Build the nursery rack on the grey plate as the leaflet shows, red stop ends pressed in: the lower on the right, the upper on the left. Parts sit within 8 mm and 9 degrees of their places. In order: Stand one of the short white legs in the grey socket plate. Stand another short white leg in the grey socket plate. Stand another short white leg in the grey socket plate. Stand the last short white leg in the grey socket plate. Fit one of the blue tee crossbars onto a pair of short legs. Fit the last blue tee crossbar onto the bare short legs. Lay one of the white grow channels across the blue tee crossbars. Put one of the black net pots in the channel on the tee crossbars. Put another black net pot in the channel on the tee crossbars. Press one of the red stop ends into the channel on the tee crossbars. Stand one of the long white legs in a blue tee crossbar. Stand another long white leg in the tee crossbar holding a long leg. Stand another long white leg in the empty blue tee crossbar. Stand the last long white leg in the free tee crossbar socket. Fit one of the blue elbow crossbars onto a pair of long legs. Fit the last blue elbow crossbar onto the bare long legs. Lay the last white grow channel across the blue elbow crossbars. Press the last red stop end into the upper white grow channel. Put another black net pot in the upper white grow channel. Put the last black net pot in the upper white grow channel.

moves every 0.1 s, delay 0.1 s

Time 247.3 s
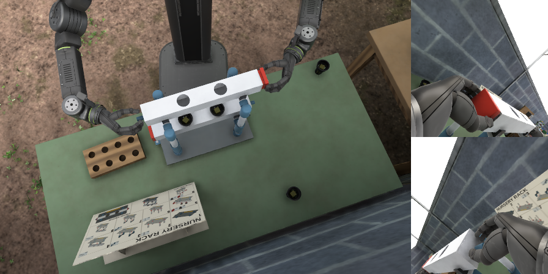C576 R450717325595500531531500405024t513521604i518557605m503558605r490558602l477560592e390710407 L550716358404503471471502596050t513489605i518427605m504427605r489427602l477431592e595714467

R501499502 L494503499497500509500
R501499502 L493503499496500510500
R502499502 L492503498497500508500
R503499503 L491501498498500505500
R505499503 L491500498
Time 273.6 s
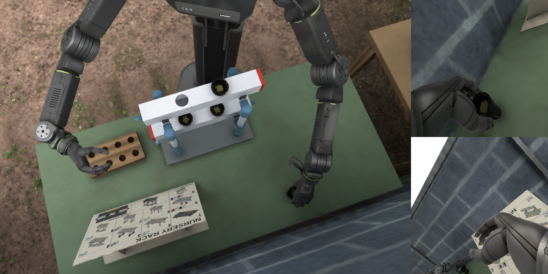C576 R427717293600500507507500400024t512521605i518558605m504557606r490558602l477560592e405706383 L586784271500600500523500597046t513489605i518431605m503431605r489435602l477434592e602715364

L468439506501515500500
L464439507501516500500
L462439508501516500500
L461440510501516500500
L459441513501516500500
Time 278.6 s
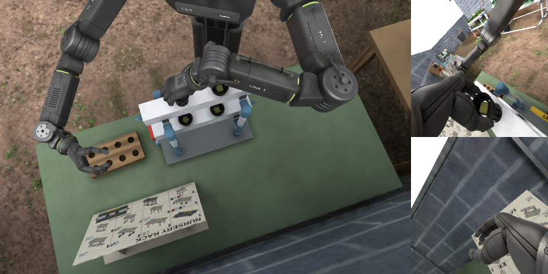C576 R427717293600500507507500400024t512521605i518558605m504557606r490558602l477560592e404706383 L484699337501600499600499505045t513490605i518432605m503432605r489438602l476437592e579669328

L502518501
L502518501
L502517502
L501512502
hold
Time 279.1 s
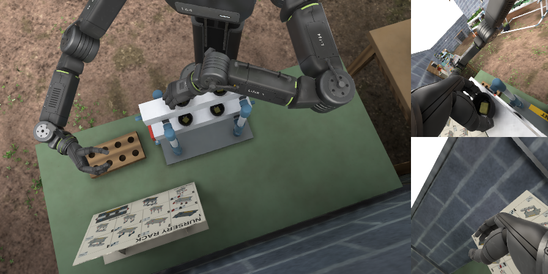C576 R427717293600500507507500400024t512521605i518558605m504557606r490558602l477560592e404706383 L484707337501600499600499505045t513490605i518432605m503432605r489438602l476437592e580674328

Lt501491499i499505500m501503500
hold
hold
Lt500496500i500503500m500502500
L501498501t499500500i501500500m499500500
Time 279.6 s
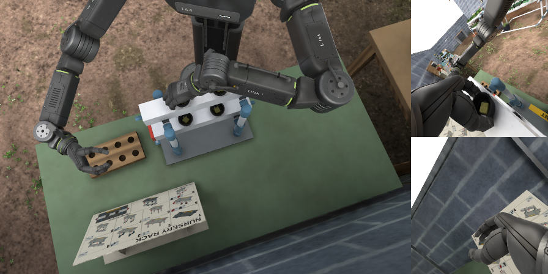C576 R427717293600500507507500400024t512521605i518558605m504557606r490558602l477560592e404706383 L484708337501600499600499505046t514490605i518432606m504432605r489438602l476437592e580674328

Lt500501500i500499500m500499500r500499500l500499500
L501496501t500502500i500498500m500498500r500498500l500498500
L501491501t500502500i500498500m500498500r500497500l500497500
L502484501t500503500i500497500m500497500r500496500l500496500e502488499
L508476503t500508500i500492500m500492500r500487500l500488499
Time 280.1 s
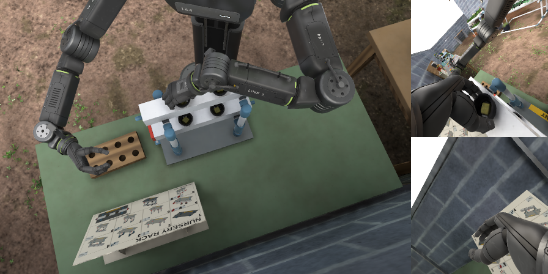C576 R427717293600500507507500400024t512521605i518558605m504557606r490558602l477560592e404706383 L484706337501600499600499505051t513493605i518430606m503429605r489435602l476434592e580674328

L517470504t500511500i500489500m500489500r500482500l500484497
L531469507
L543470508r500493499
L553476509l500498499
L557481509
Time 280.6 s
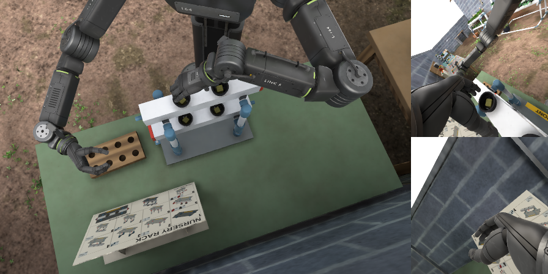C576 R427717293600500507507500400024t512521605i518558605m504557606r490558602l477560592e405706383 L494694339500600498600500506073t513504605i518418606m503418605r489418602l476418589e588667331

L554483511
L547484512
L535489512
L524495510
L513500507
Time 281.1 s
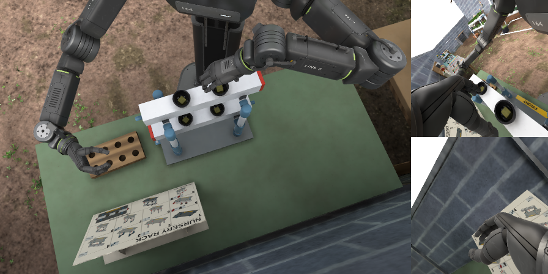C576 R427717293600500507507500400024t512521605i518558605m504557606r490558602l477560592e405706383 L514688343500600498600500506073t513504605i518418606m503418605r489418602l477418589e607665342

hold
hold
hold
L501499501
hold
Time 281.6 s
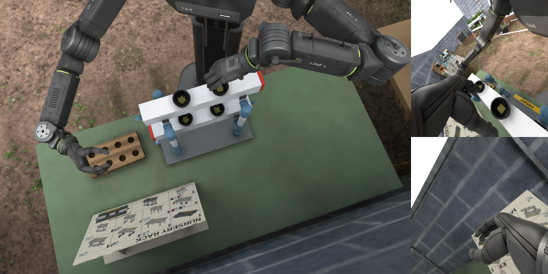C576 R427717293600500507507500400024t512521605i518558605m504557606r490558602l477560592e405706383 L516688344501600499600499506073t513504605i518418606m503418605r489418602l477418589e610665345

hold
hold
hold
hold
hold
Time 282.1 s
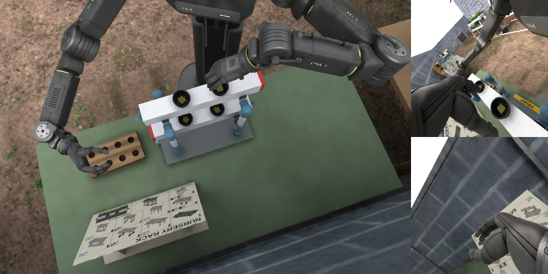C576 R427717293600500507507500400024t512521605i518558605m504557606r490558602l477560592e405706383 L516688344501600499600499505073t513504605i518418606m503418605r489418602l477418589e610665345

done
